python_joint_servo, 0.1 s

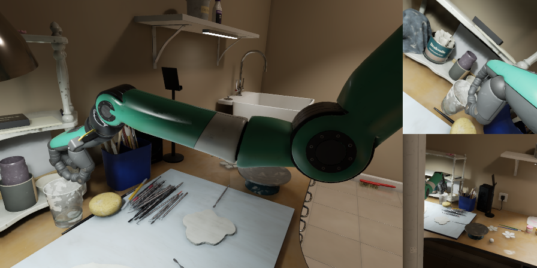R joints 35 27 71 -7 -51 4, 698 -444 128, 9 -18 -98, 78 -60 18, 0, tips 24 49 133, 28 66 136, 9 54 85. Camera 532 145 439, -25 -91 -32, -97 25 4
arm.servo_j([0.616, 0.476, 1.235, -0.128, -0.886, 0.063])
arm.gripper.move(0.000)
arm.move_thumb(0.024, 0.049, 0.133)
arm.move_index(0.028, 0.066, 0.136)
arm.move_middle(0.009, 0.054, 0.085)

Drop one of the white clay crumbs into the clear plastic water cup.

arm.servo_j([0.607, 0.526, 1.143, -0.140, -0.837, 0.083])
arm.move_thumb(0.024, 0.050, 0.133)
arm.move_index(0.027, 0.065, 0.135)
